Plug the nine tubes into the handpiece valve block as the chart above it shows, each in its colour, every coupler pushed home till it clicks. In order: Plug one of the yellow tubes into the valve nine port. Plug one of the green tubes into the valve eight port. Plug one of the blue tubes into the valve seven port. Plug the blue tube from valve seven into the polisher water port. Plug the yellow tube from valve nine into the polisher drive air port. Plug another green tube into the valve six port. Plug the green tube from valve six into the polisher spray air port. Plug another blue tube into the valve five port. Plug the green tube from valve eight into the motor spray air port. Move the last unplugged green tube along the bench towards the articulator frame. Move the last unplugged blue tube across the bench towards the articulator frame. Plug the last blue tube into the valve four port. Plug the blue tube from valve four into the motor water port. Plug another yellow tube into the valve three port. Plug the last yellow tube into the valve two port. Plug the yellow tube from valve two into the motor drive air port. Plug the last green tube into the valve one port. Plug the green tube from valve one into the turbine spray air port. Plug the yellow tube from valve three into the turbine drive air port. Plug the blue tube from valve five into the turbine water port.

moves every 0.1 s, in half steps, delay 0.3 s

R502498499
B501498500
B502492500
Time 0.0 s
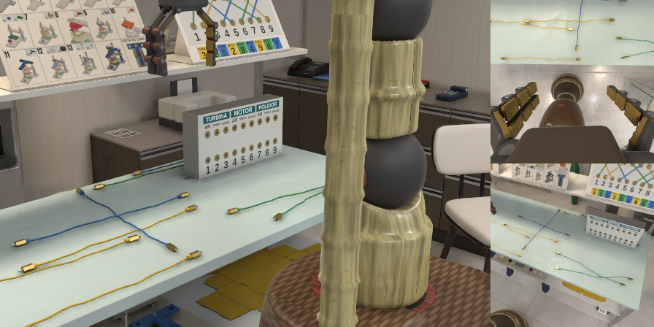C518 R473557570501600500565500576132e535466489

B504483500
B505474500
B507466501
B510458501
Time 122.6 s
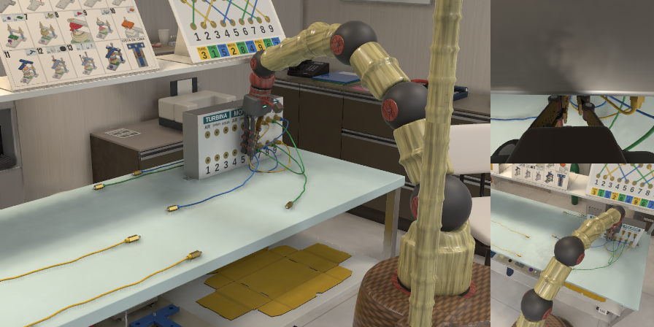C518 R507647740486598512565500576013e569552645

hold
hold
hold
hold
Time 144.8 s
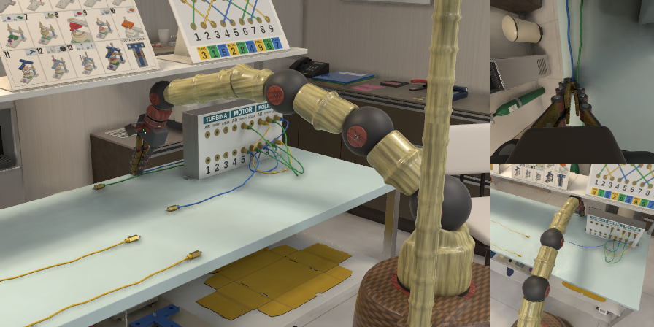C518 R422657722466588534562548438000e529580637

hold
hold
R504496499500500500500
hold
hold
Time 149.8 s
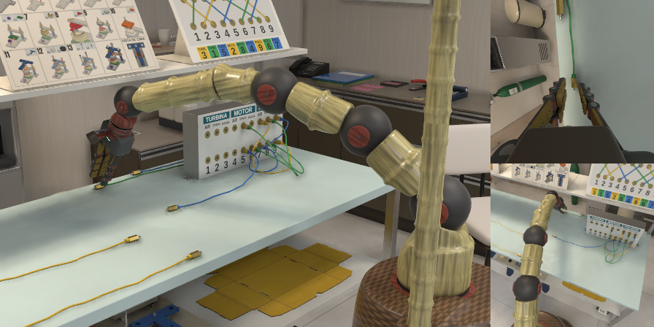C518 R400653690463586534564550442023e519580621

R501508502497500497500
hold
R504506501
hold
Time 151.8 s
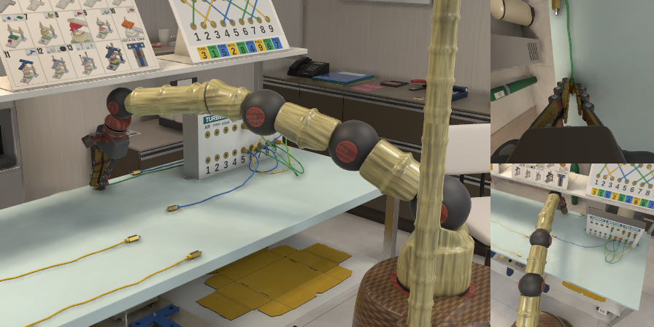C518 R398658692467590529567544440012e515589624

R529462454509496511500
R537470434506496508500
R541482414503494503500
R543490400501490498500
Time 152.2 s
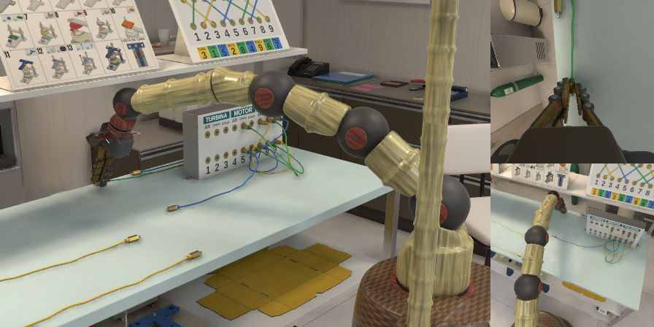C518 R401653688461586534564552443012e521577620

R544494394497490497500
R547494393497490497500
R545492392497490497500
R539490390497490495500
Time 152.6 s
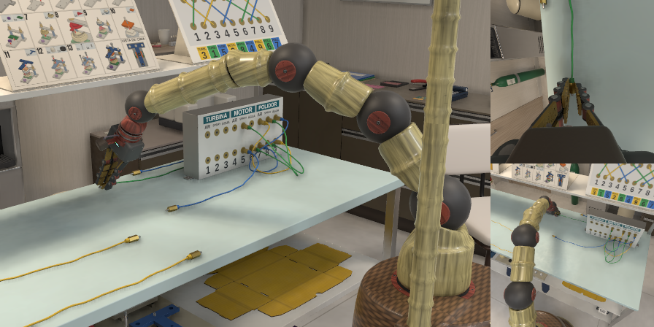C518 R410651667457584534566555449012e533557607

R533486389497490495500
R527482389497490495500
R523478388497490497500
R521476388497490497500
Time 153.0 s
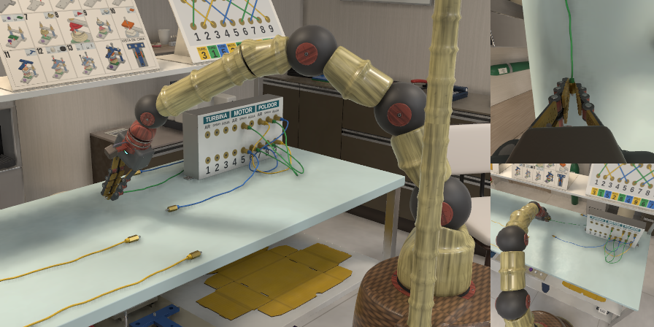C518 R418649645456585530571553453012e541548597

R520476385497490497500
R520476385497490497500
R517476386497490495500
R510478389497488495500
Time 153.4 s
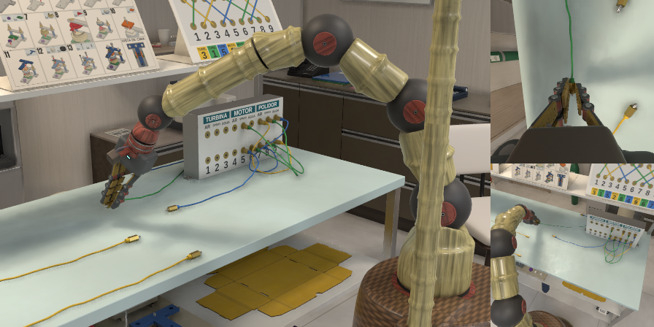C518 R422645621456586526575551458012e547542588

R492482394497488497500
R474488399497490497500
R452492404497490497500
R436500409497490497500
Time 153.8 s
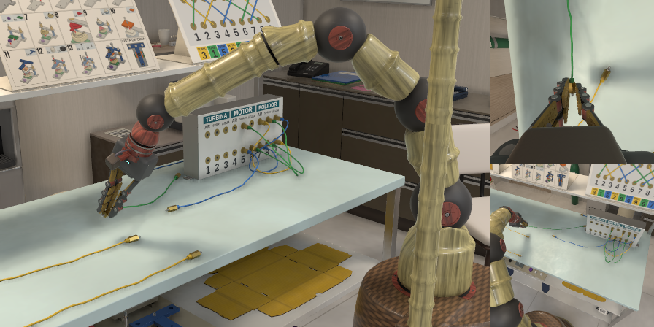C518 R424642599456587522579549463012e551539580

R426502417498488499500
R422504422498488499500
R415504433498490499500
R407508445498490499500
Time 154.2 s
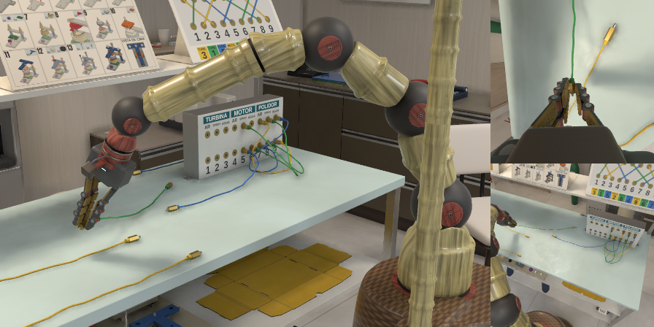C518 R413642582457589518582546467012e544543575

R402516458498490499500
R401518466499490502500
R410520473499490502500
R425520477499492502500
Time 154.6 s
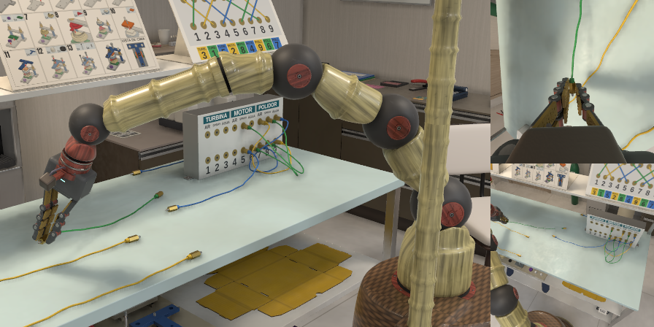C518 R392645568458590514586544473012e524560569

R449524484499494502500
R471528492
R488528497499498502500
R498524501
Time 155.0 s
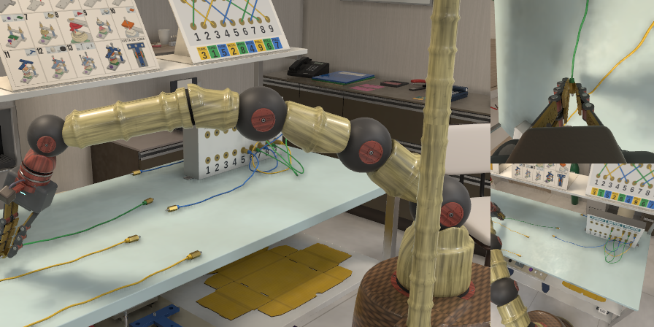C518 R375650563459590511588543478012e509580566

R502518501
R504512501
hold
hold
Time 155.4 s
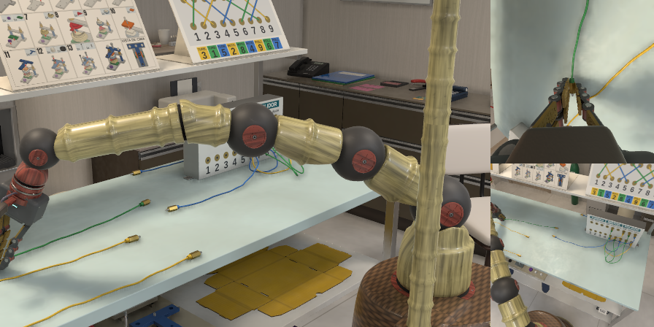C518 R373656562458590511587543479012e507585566

hold
R504496501
R504496501500500500516
hold
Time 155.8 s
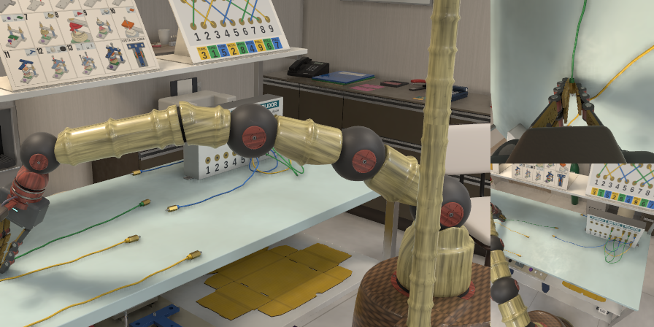C518 R373657562458590511587544479012e507585566

hold
hold
hold
hold
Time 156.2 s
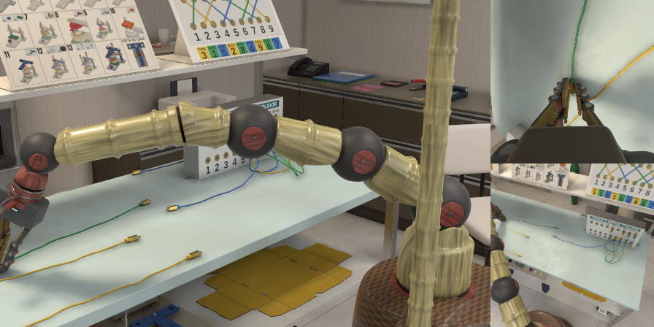C518 R373657562458590511588543479012e507585566

hold
hold
hold
R506492500
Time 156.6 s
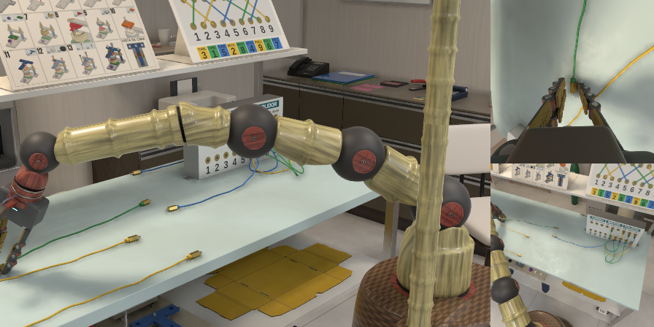C518 R373657562458590511587543479028e507585566

R510486501
R516474509499502502500
R523466521
R531468546501506504500
R536478570501510504500
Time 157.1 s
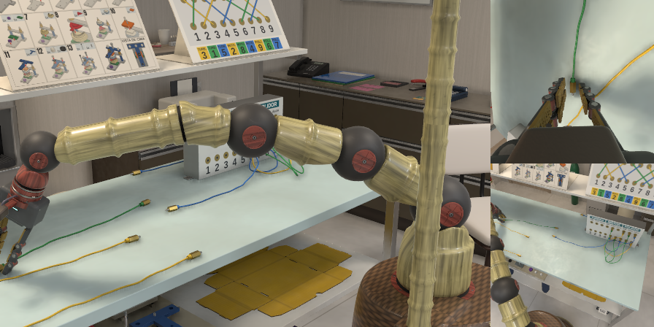C518 R374656562458590511588543479028e508582567

R540488594503512505500
R543490607502514507500
R545494612502514507500
R545494612502516507500
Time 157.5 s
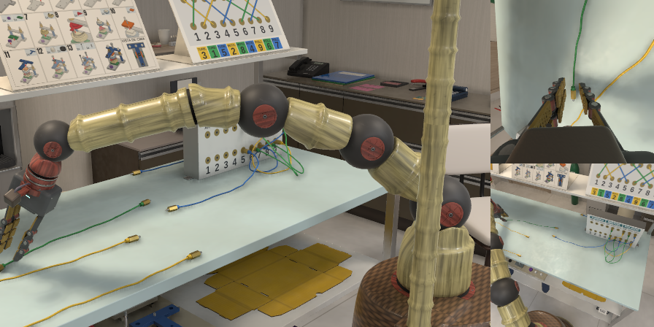C518 R380651573456589513585546474028e515571572

R543494612503516505500
R543494612505516505500
R543494612505514505500
R546494610505514505500
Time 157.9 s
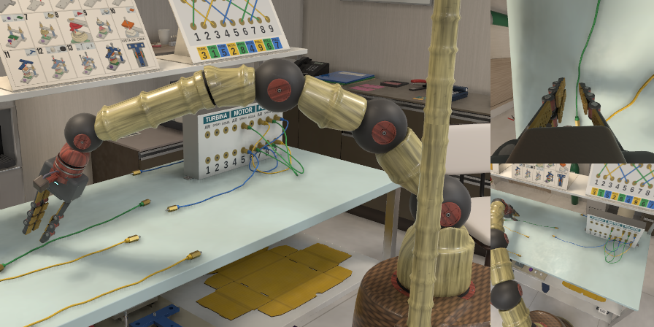C518 R388651596453586519579551466028e523562581

R544494610504516507500
R543494612505516505500
R543494614503514505500
R541496613503514503500
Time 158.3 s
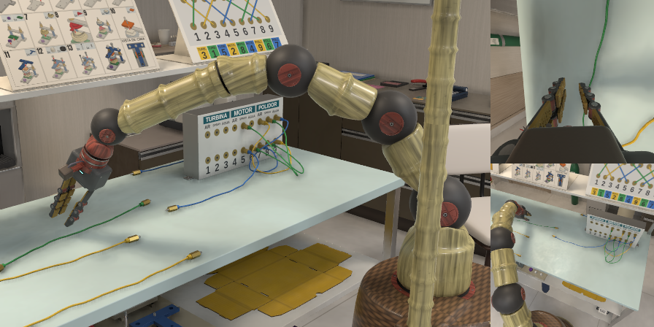C518 R396651616452584525574554461028e528558587

R537496614503514503500
R533496613501512502500
R530498616502510501500
R528496616502510501500
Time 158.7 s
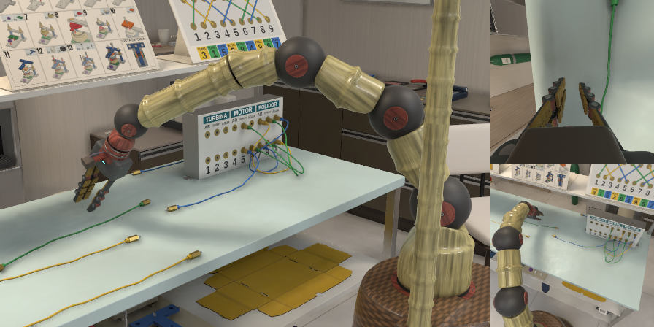C518 R405650642452581533567558454028e534555597

R528496616502510501500
R528494616500510500500
R528496616500510500500
R528496616502510501500
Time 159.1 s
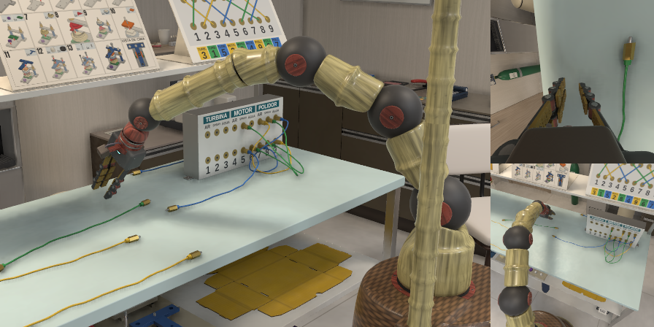C518 R410651666454581536563559449028e535557607

R528498616502510501500
R528496614502510501500
R528496608502508501500
R526496599502506501500
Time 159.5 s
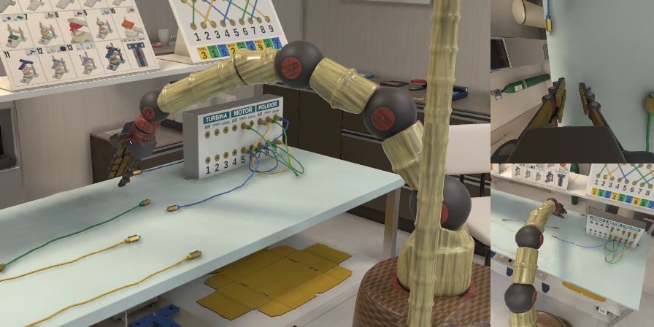C518 R415651687456581539560558446028e534560615

R525496582502504501500
R523496567
R517494544
R513494529499502502500
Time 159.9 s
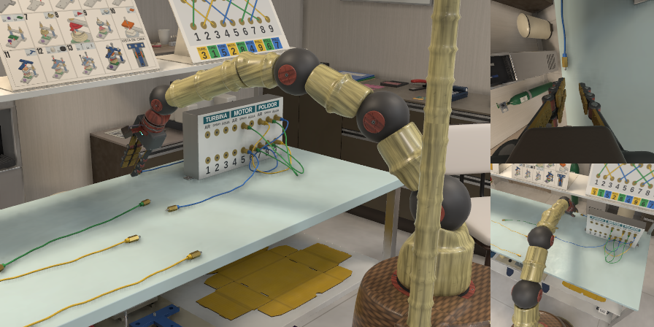C518 R420651710459581541557559443028e534566626

R505494512
hold
R504498501
R504496501
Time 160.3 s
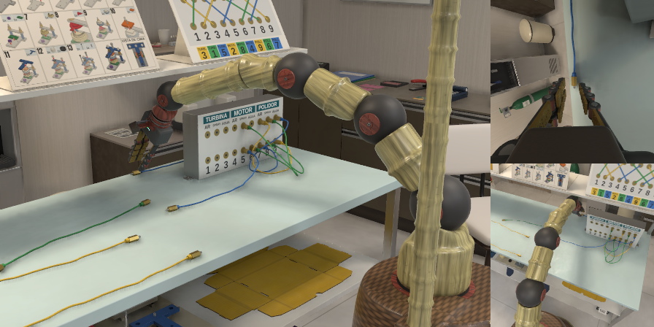C518 R423651720459581542556559442028e535569631

R504496501500500500495
R499500502499502498500
R497508503497502495500
R494514507494502492500
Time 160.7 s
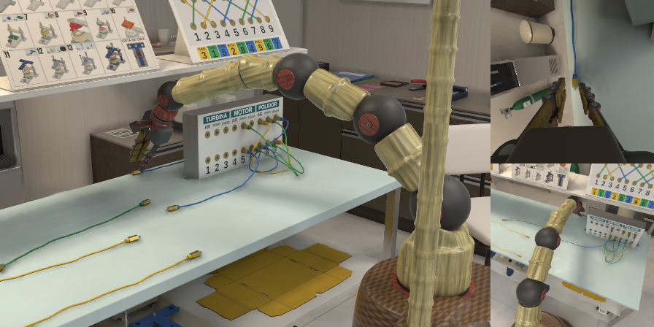C518 R423651721459581542556559442028e535569631

R495520509492504492500
R495520509490502491500
R496520505490500491500
R499514504491500493500
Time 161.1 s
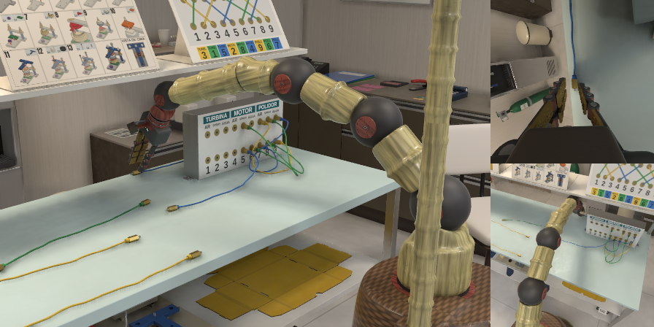C518 R422653722462583541557555440023e532573633

R501508502493500494500
R502506501
hold
hold
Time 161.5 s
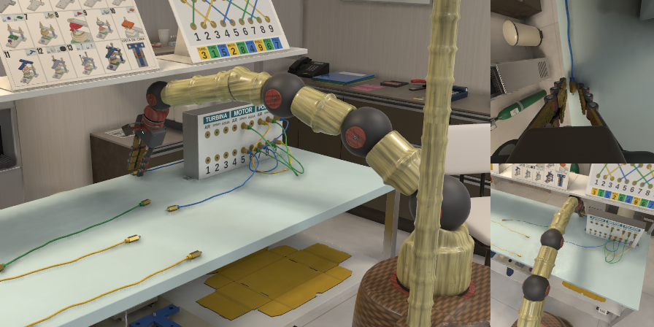C518 R421657723468588535560547435023e527584637

R504506501499500502477
hold
hold
hold
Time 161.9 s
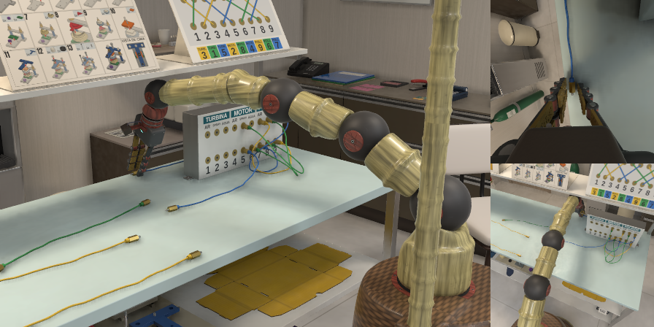C518 R421657723470589534561545435023e526585638

R502504501
hold
hold
hold
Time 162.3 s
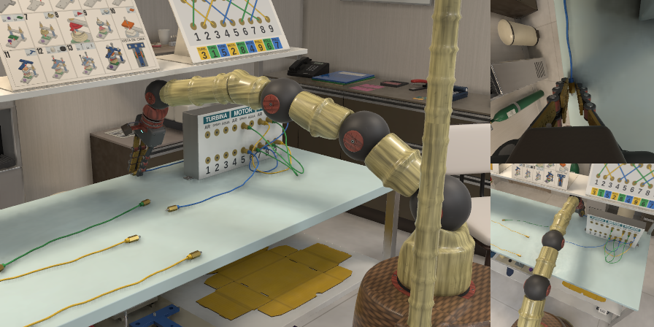C518 R421658723469589533561545435013e527585638

hold
R504502499
hold
hold
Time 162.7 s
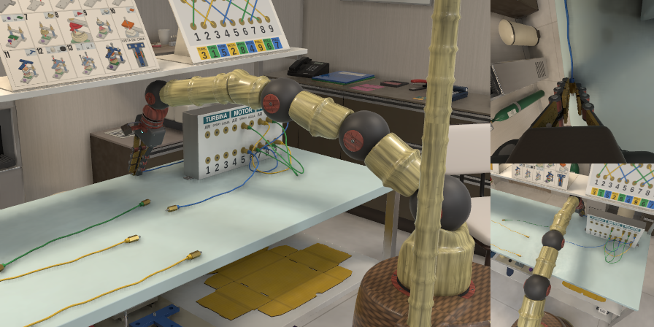C518 R421658723469589534560546435011e527585638

R507492498503500503500
R508482494507500506500
R511470484510500509500
R512460470513498512500
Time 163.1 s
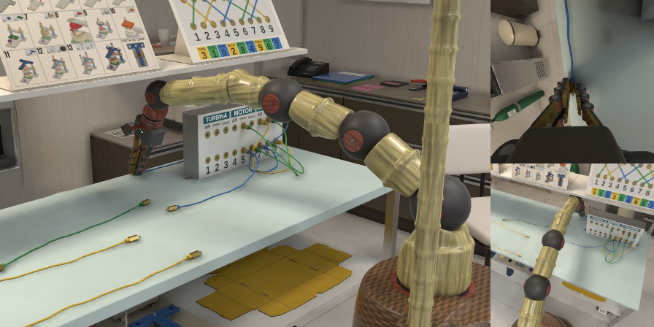C518 R420658723469589534560546435011e527585638

R511464445511496511500
R506472421508492508500
R499484400503490503500
R496490389499488498500
